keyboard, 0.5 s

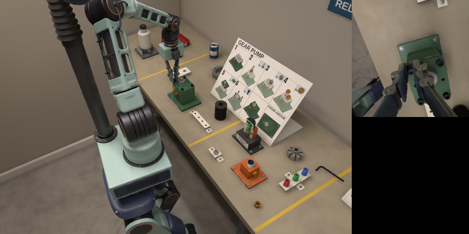R -63 822 1091, 0 100 0, 88 1 48, 12. Base. Camera 1805, -5 71 71, 100 6 0

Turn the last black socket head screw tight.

> z15
